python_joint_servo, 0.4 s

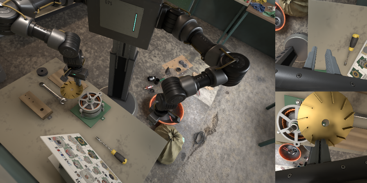R joints 94 18 -112 127 -71 -8 14, 382 -135 205, 0 0 -100, 5 -100 0, 1. L joints 101 45 -116 111 -70 1 37, 481 321 231, 0 -1 -100, 88 -48 1, 22. Torso joints 887. Base. Camera 860 194 973, -58 0 -81, -25 95 18
right.servo_j([1.647, 0.308, -1.949, 2.217, -1.243, -0.148, 0.245])
right.gripper.move(0.001)
left.servo_j([1.766, 0.778, -2.024, 1.942, -1.221, 0.016, 0.639])
left.gripper.move(0.022)
torso.move(0.887)
base.move(0.000, 0.000, 0.000)

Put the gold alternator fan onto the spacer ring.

right.servo_j([1.676, 0.260, -2.008, 2.205, -1.178, -0.152, 0.257])
right.gripper.move(0.000)
left.servo_j([1.770, 0.779, -2.022, 1.943, -1.224, 0.020, 0.639])
torso.move(0.885)
